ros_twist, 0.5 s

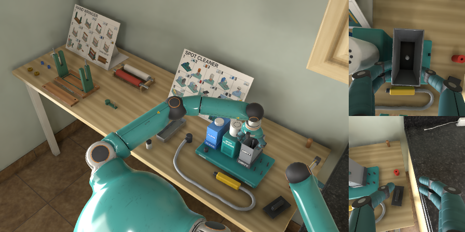R 491 -364 251, 64 -8 -77, -12 -99 0, 51, tips 0 -35 145, 12 34 146, -12 34 146. L 606 -90 154, 24 2 -97, 2 -100 -1, 52, tips 0 34 145, 12 -35 146, -12 -35 146. Base. Camera -340 -430 1219, 56 46 -69, 63 -78 0

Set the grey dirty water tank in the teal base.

right_twist: {linear: {x: 0.000, y: 0.000, z: 0.000}, angular: {x: 0.00, y: 0.00, z: 0.00}}
right_gripper: {position: 0.052}
right_thumb: {thumb_x: 0.000, thumb_y: 0.000, thumb_z: 0.000}
right_index: {index_x: 0.000, index_y: 0.000, index_z: 0.000}
right_middle: {middle_x: 0.000, middle_y: 0.000, middle_z: 0.000}
left_twist: {linear: {x: -0.001, y: -0.001, z: -0.024}, angular: {x: 0.00, y: 0.00, z: 0.00}}
left_gripper: {position: 0.037}
left_thumb: {thumb_x: 0.000, thumb_y: 0.000, thumb_z: 0.000}
left_index: {index_x: 0.000, index_y: 0.000, index_z: 0.000}
left_middle: {middle_x: 0.000, middle_y: 0.000, middle_z: 0.000}
cmd_vel: {linear: {x: 0.000, y: 0.000}, angular: {z: 0.000}}
